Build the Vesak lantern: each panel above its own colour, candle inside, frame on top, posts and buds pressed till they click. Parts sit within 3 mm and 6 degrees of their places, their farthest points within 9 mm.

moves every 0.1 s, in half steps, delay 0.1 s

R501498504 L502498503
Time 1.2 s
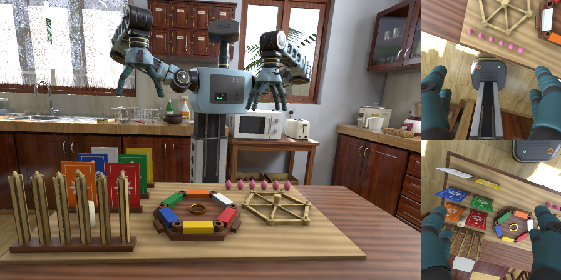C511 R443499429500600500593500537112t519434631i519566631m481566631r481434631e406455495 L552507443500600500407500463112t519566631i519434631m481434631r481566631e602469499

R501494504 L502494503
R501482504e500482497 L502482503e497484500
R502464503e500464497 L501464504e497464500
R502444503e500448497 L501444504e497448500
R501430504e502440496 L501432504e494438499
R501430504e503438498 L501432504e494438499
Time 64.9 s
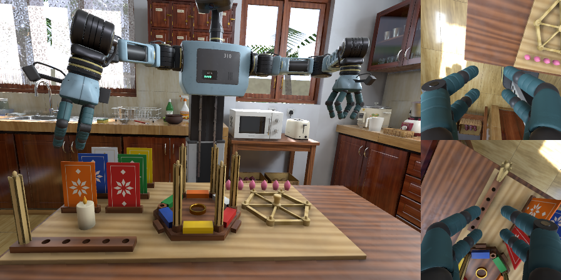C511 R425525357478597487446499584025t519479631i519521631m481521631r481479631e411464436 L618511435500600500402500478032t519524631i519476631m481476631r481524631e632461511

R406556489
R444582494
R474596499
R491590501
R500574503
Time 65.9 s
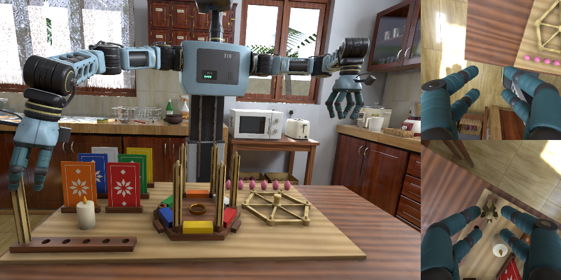C511 R407547354478597486446500584025t519479631i519521631m481521631r481479631e413473436 L618511435500600500402500478032t519524631i519476631m481476631r481524631e632461511

hold
R504498502500498500500t500505500i500495500m500495500r500504500
R504498502
R504498502t500506500i500495500r500504500
Rt500503500i500498500m500495500r500504500
Rt500500499i500500499m500495500r500504500
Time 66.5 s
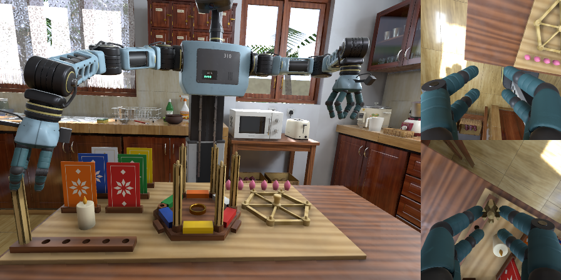C511 R408547354478597486445500584018t519483632i519518631m481517631r481483631e413473436 L618511435500600500402500478032t519524631i519476631m481476631r481524631e632461511

Rr500504500
Rt500504498i500495498m500498499r500502499
R500496503t500510497i500487496m500492496r500508496
R500482503t500514496i500481493m500485493r500515493
R500464503t500514495i500479492m500485493r500515493
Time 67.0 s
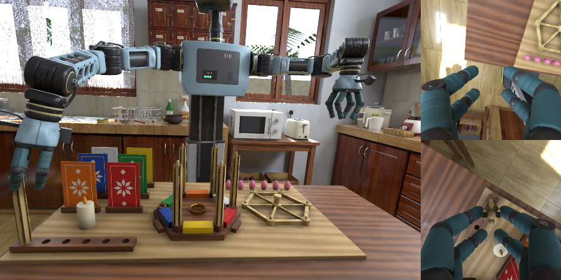C511 R408547354478597486445500584017t519485630i519518631m481511630r481488630e413473436 L618511435500600500402500478032t519524631i519476631m481476631r481524631e632461511

R500438503
R504418505t500512495r500509496
R513400511
R530396518
R559416534
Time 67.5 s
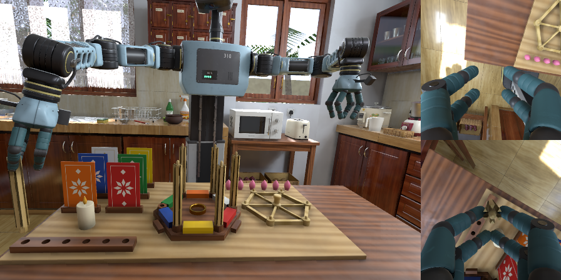C511 R408535354478597485445500584015t519486631i519517631m481505628r481494627e409468437 L618511435500600500402500478032t519524631i519476631m481476631r481524631e632461511

R588446550e479476513
R611474560503500500500e487482509
R621488565
R624496568503500500500
R625498567
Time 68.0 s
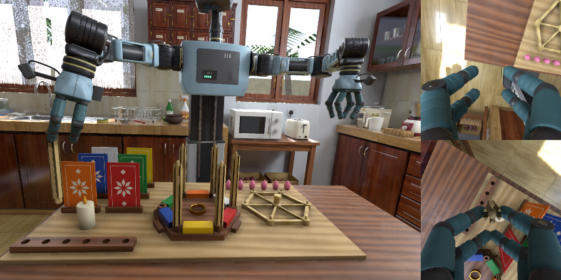C511 R425524363478596486445500584015t519486631i519517631m481505628r481494628e405463440 L618511435500600500402500478032t519524631i519476631m481476631r481524631e632461511

R625502567
R625502567
R627502569
R627502569
R625502567503500500500
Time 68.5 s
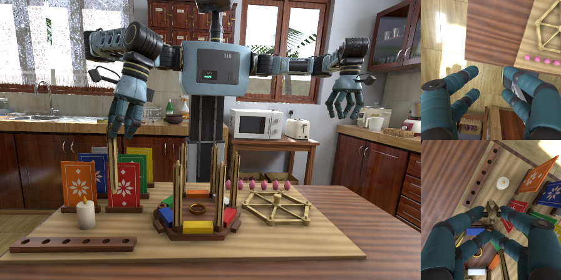C511 R450524376477596486445500584015t519486631i519517631m481505628r481494628e408464438 L618511435500600500402500478032t519524631i519476631m481476631r481524631e632461511

R619508564
R596530554e550508471
R568554539e544520478
R536564523e526520488
R515560511e518526494
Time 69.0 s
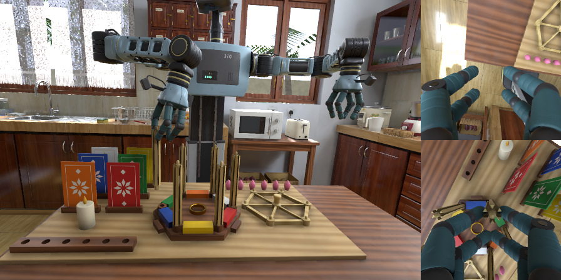C511 R472528387477596487445498584015t519486631i519517631m481505628r481494628e418466432 L618512435500600500402500478032t519524631i519476631m481476631r481524631e632461511

R504542505e510520497
Re504510499
hold
hold
hold
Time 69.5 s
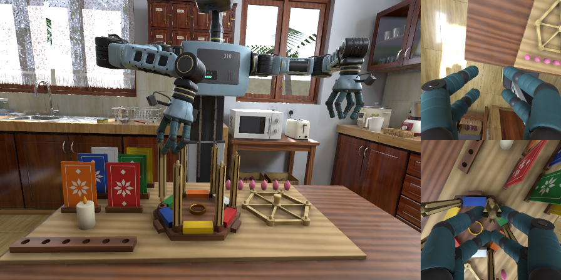C511 R474536388477596487445498584015t519486631i519517631m481505628r481494628e420469431 L618511435500600500402500478032t519524631i519476631m481476631r481524631e632461511

R498504501
R497508500
R497514500
R498516501
R497518502
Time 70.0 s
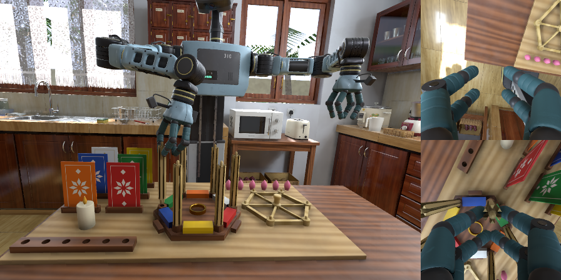C511 R474537388477596487445498584015t519486631i519517631m481505628r481494628e420469431 L618511435500600500402500478032t519524631i519476631m481476631r481524631e632461511

R497520502
R498522501
R498522501
R500516503
hold
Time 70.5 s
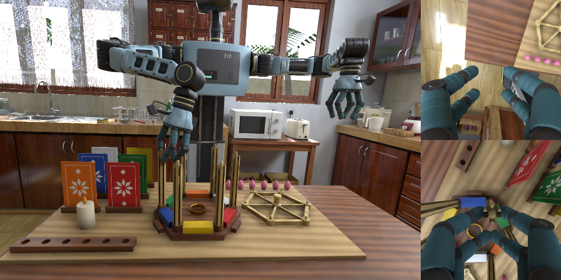C511 R474542388477596487445498584015t519486631i519517631m481505628r481494628e420471431 L618511435500600500402500478032t519524631i519476631m481476631r481524631e632461511

hold
hold
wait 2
R498508501502500499500t500519491i500468482m500481488r500519488
R498516501t500528483i500457469m500469476r500531476
R497524502t500529483i500456468m500469475
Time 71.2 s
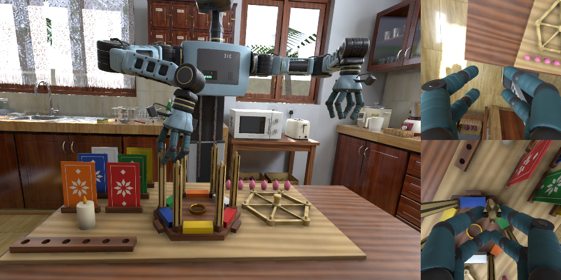C511 R474543388477597487445498584014t519486630i519517631m481505627r481494627e421472431 L618511435500600500402500478032t519524631i519476631m481476631r481524631e632461511

R497528502t500529483i500456467m500468474r500532475
R496528501
Rt499530482
hold
hold
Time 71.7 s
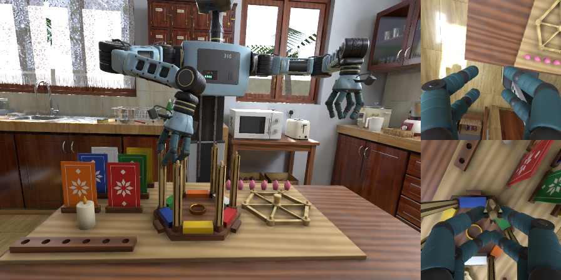C511 R474544388477596487445498584013t519488629i519517631m481504627r481495627e422472431 L618511436500600500402500478032t519524631i519476631m481476631r481524631e632461510

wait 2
R495512504t500515493i500474488m500482489r500518489
R497506502t501500500i500501500m500499500r500499500
R496500501t500499500i500501500m500501500r500499500
R496492501
R495476504
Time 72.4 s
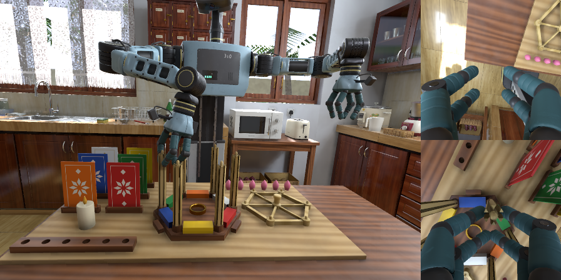C511 R474545388477596487445498584017t519486630i519520631m481506628r481492628e422473431 L618512435500600500402500478032t519524631i519476631m481476631r481524631e632461510

R496458505
R498430504
R495410504500502500500
R474410504501512494500t500502499
R448426506502524489500t500500501i500497500m500505501r500496501
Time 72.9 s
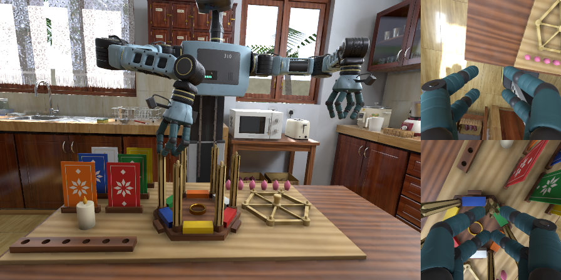C511 R474535388478597487445498584017t519486629i519519631m481507628r481492628e419469431 L618511435500600500402500478032t519524631i519476631m481476631r481524631e632461511

R425454505503536483500t500498501i500498500m500508502r500494502
R410480506502542479500t500497501m500508502r500493502
R404496508504544478500m500506502r500494502
R400504509504544478500t500498501m500504502
R401516510504544478500r500497501
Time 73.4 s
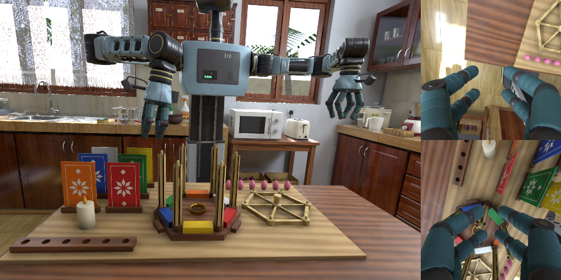C511 R460526389487599493465502594017t519484630i519517631m481514630r481486629e406466439 L618511435500600500402500478032t519524631i519476631m481476631r481524631e632461511

R405530509502544479500r500498501
R424558508501536484500m500501500
R445584506502526489500
R468600504500514493500
R482602503
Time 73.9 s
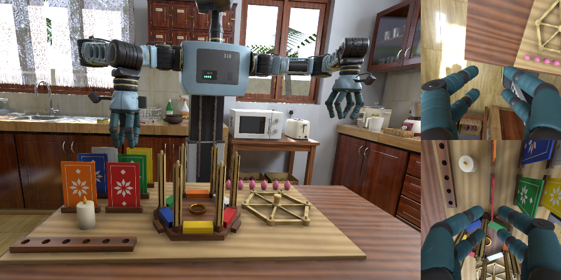C511 R444534390499600497492503600018t519483631i519517631m481517631r481483631e396467450 L618511435500600500402500478032t519524631i519476631m481476631r481524631e632461511

R495586504e512520489
R498564504
R500538503
hold
R500506503500500500500
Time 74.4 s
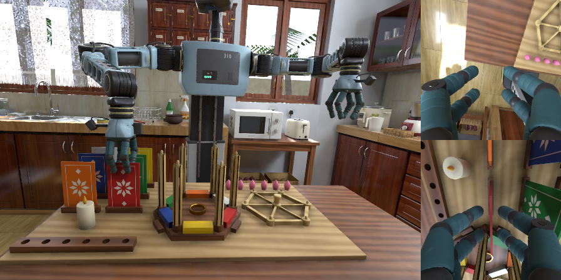C511 R442550390500600497495503600018t519483631i519517631m481517631r481483631e397471450 L618511435500600500402500478032t519524631i519476631m481476631r481524631e632461511

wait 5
R501498502
hold
hold
R501500502t500505500i500496500m500496500r500504500
hold
